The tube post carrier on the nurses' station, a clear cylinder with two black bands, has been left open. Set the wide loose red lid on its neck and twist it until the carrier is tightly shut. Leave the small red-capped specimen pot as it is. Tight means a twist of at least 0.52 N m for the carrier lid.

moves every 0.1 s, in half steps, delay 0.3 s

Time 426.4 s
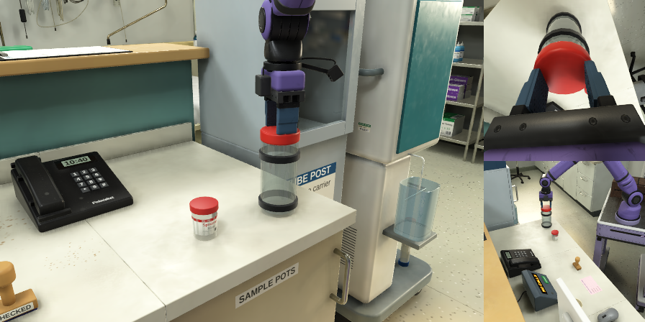C521 R518551436499600500516500401050e535443352

R504536499500614498500e445526503
R506536499500608498500
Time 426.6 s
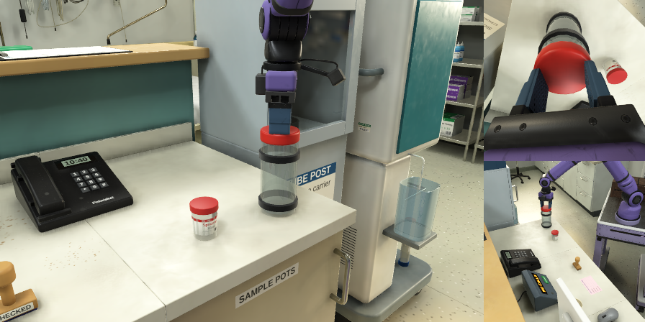C521 R518552436499600500474500403050e530443351

R506538499498584498500
R506538499498558498500
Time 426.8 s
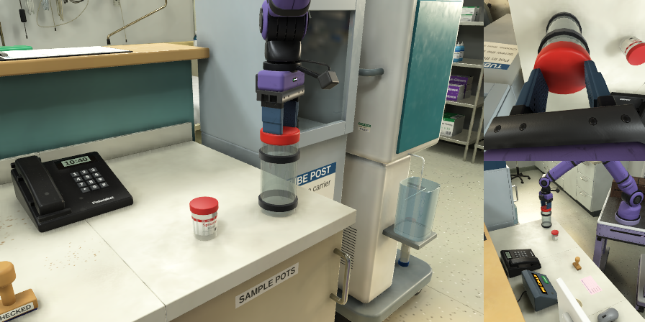C521 R518552436499600500437500422050e525444350

R506540499500544498500
R506540499500540498500
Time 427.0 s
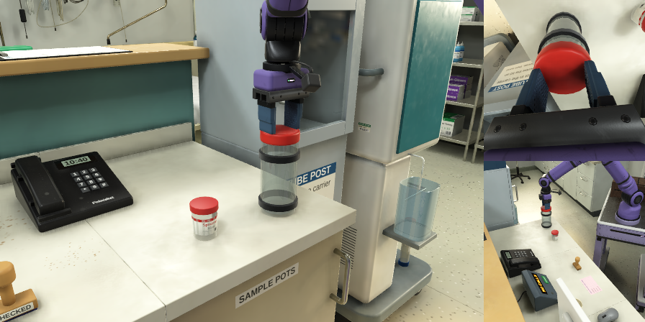C521 R518552436499600500417500445050e521446349

R508540499498540498500
R507542497498538498500
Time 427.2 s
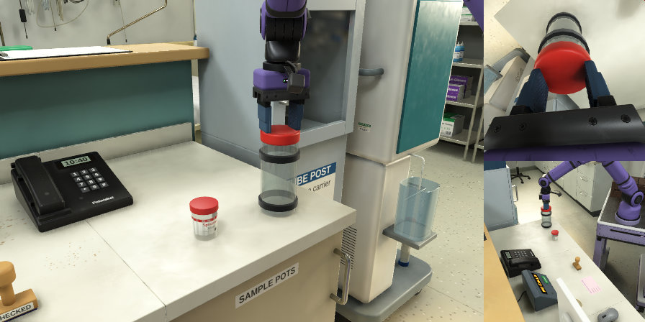C521 R518552436499600500404499473050e518447348

R505542495498526498500
hold
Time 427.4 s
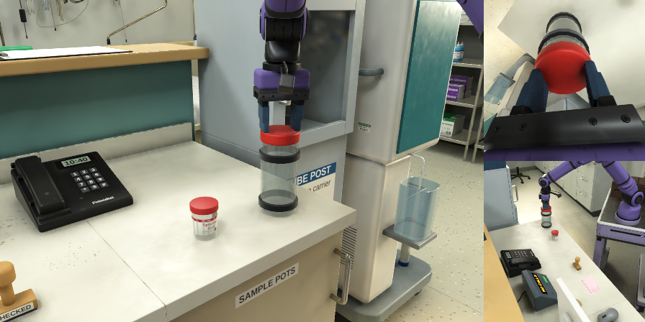C521 R518552437499600501401499488050e517447348

hold
R505544495498516498500
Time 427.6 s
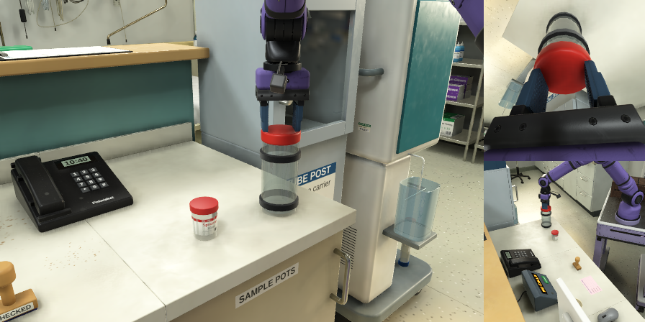C521 R518552437499600500400499501050e515448348

R505546495498530498500
R503546494498534498500
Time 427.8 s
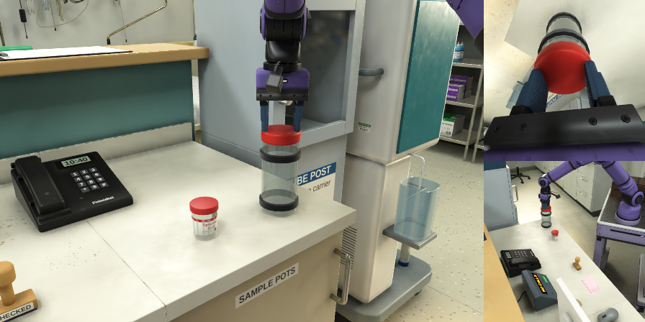C521 R518552437499600500400499505050e515448348

R501548494498532500500
R499550494498528500500
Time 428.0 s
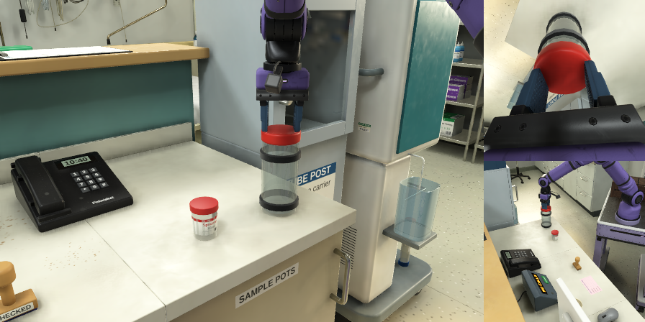C521 R518552437499600501400499508050e514448348

R499550494498526498500
R499550494498520498500
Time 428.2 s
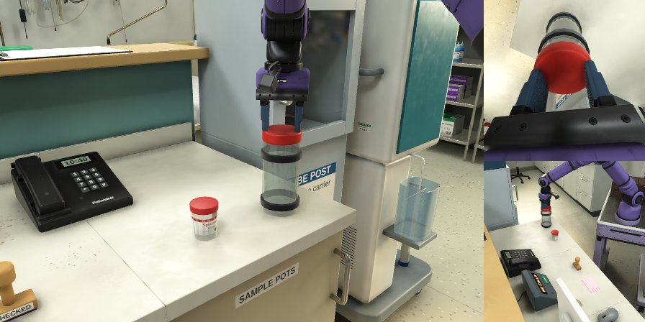C521 R519552437499600501402499520050e513449348

R499550494498514500500
R499550494498510500500
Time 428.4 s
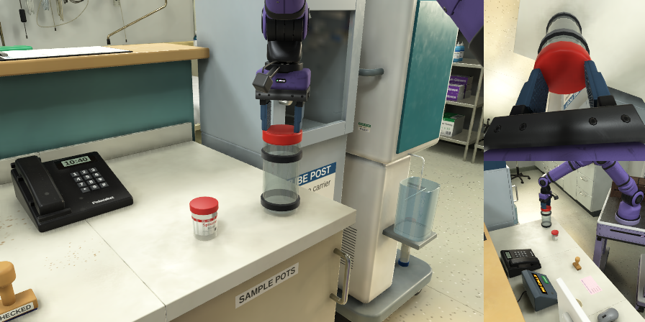C521 R519552437499600500404499529050e512450348

hold
hold
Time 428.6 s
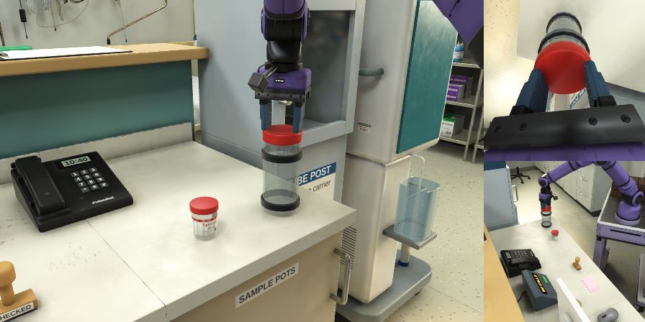C521 R519552437499600501407499536050e511450347

R499552494498506498500
R499554494498508498500
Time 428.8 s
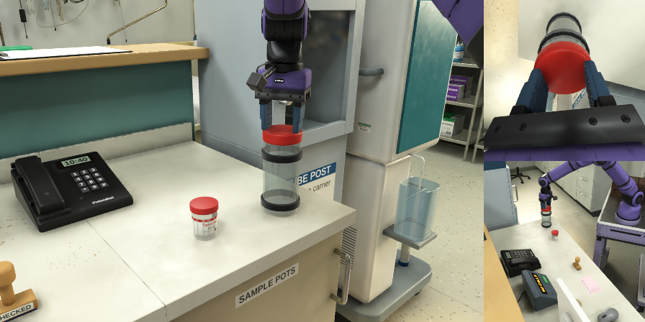C521 R519552437499600500408499538050e511450347

R499554494498512500500
R499554494498518500500
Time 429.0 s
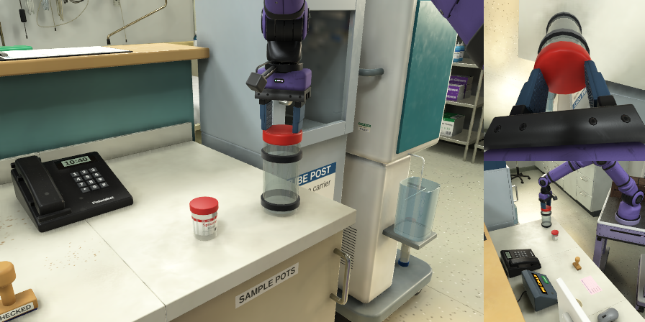C521 R519552437499600501408499538050e511450347

R499554494498518498500
R499554494498516498500
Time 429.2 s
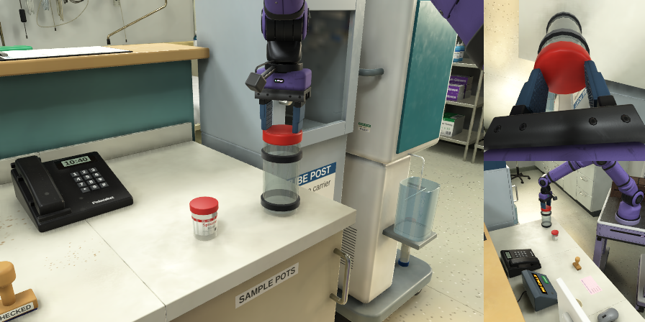C521 R519552437499600501408499540050e511450347

hold
hold
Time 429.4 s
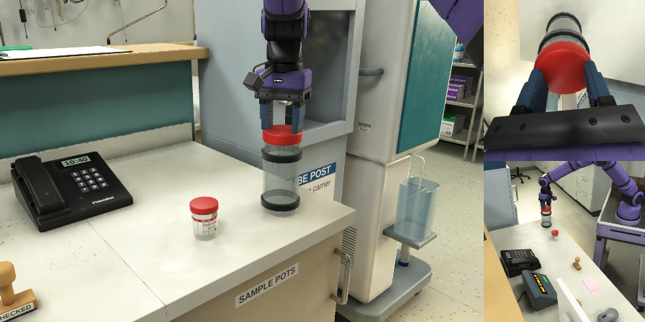C521 R519552437499600500411499545050e510450347

R499524496
R499494496
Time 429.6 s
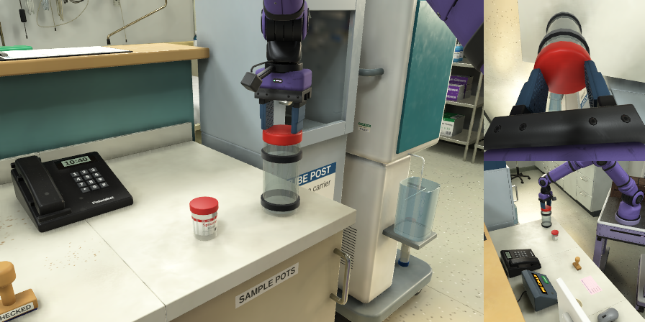C521 R519552437500600501412499548050e510451347

R499466496
R501438496500504500540
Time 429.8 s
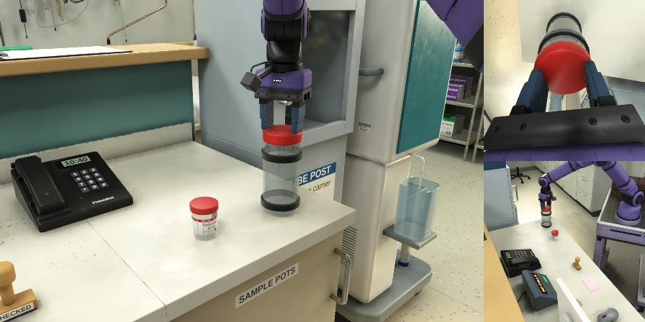C521 R519552437500600500412499548050e510451347

R503420496500502500540e507476473
R502412498500500500540
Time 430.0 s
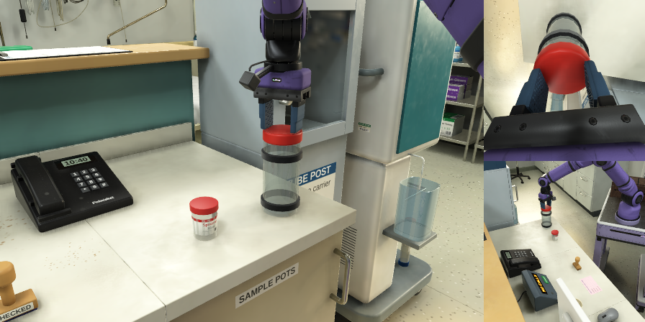C521 R518551437500600500413500549050e510450346

R500424498500500500520
R502438498
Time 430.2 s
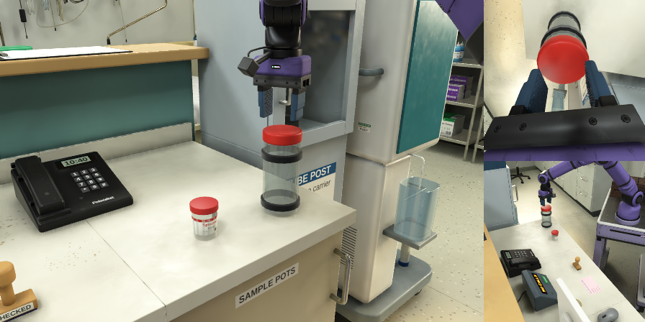C521 R518544436500600500413500550063e511448344

R503458496
R502472498
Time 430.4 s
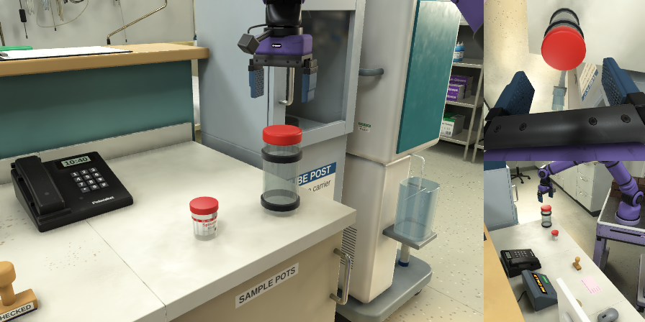C521 R518535437500600500413500550094e511445341

hold
R503494496
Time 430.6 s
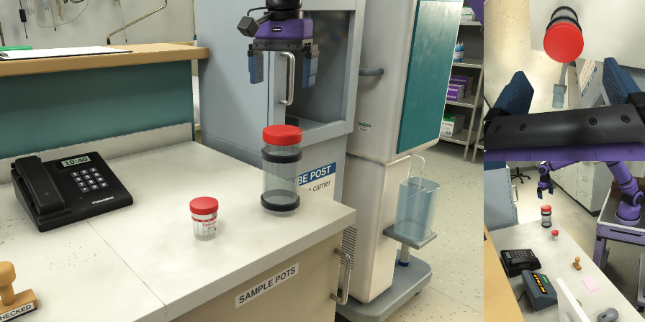C521 R518529437500600500413500550094e513443339

hold
hold
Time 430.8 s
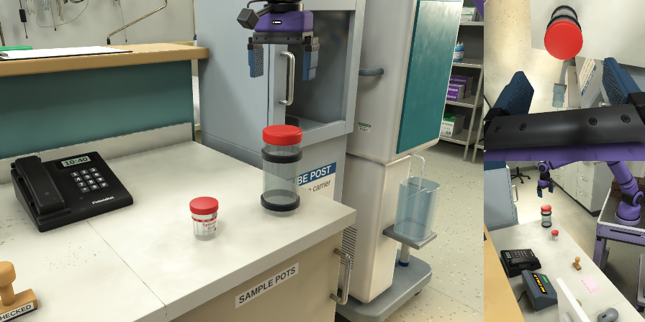C521 R518527437500600500413500550094e513443338

hold
hold
R504498499
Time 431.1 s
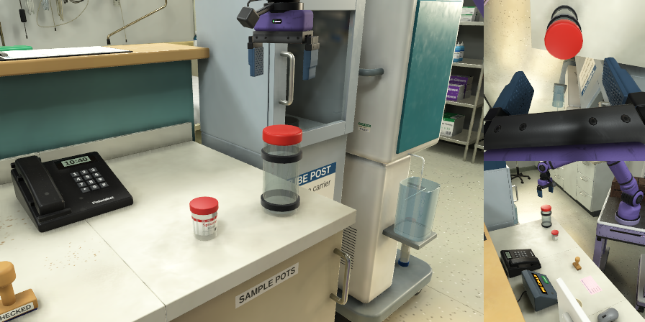C521 R518527436500600500413500550094e514442338

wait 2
R503498496
hold
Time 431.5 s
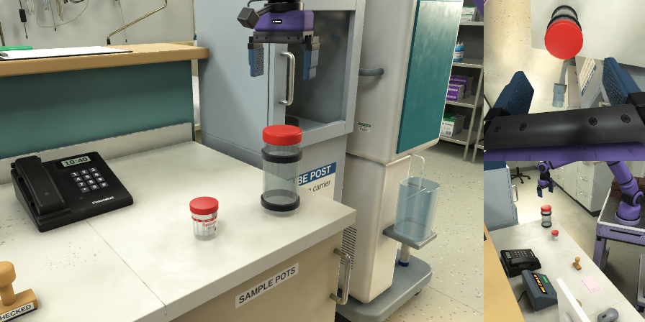C521 R518527437500600500413500550094e514442338

hold
hold
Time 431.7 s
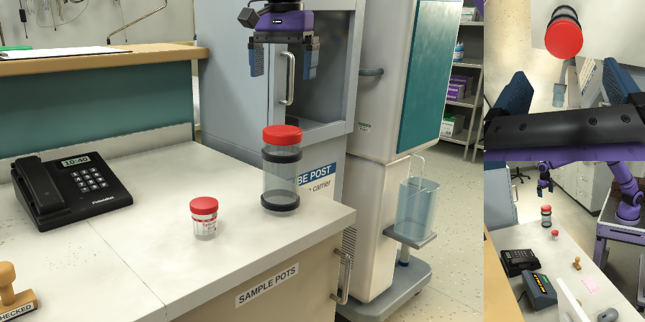C521 R518527437500600500413500550094e514443338

hold
hold
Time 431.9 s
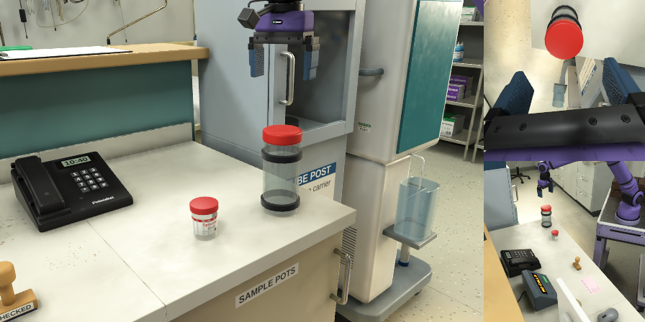C521 R518527436500600500413500550094e514442338

hold
hold
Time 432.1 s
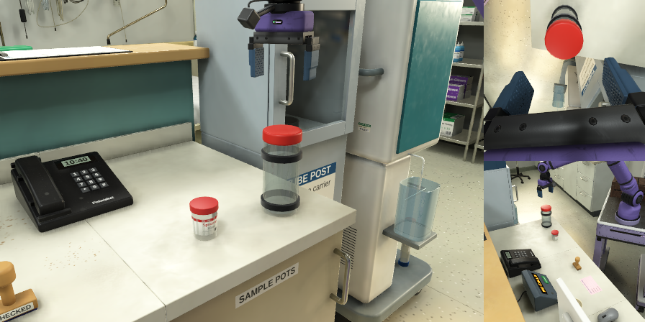C521 R518527436500600500413500550094e514442338

hold
hold
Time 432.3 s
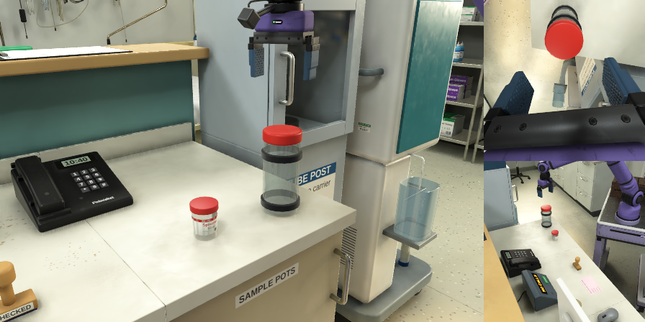C521 R518527436500600500413500550094e514442338

done
